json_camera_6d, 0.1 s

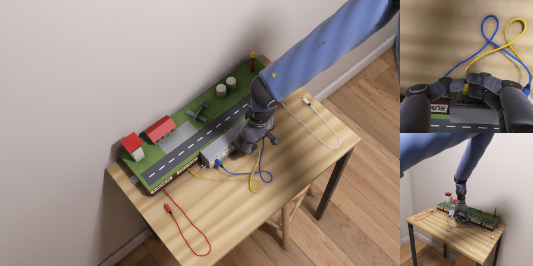R 176 33 1514, 1 40 91, -78 58 -25, 2, tips 0 -15 159, 15 7 160, -15 13 161. Base. Camera 1384, -8 -48 -87
{"arm": {"position": [0.176, 0.033, 1.514], "rotation": [0.628, 0.709, -0.320, -0.778, 0.577, -0.248], "gripper": 0.002, "thumb": [0.000, -0.015, 0.159], "index": [0.015, 0.007, 0.160], "middle": [-0.015, 0.013, 0.161]}, "base": [0.000, 0.000, 0.000]}

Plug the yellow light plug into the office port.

{"arm": {"position": [0.172, 0.029, 1.516], "rotation": [0.628, 0.710, -0.320, -0.778, 0.577, -0.248], "gripper": 0.000, "thumb": [0.000, -0.001, 0.150], "index": [0.015, -0.003, 0.154], "middle": [-0.015, 0.000, 0.154]}, "base": [0.000, 0.000, 0.000]}
